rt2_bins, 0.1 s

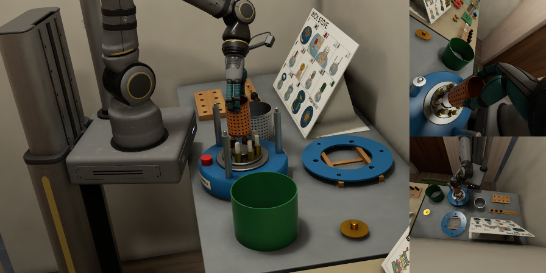R 320 8 214, 0 0 -100, -18 -98 0, 52, tips 13 8 105, 20 71 106, 6 72 105. Base. Camera 451 -1140 734, -17 87 -46, 99 14 -10

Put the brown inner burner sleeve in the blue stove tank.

0 128 128 127 129 127 128 139 128 128 128 128 128 128 128 128 128 128 128 128
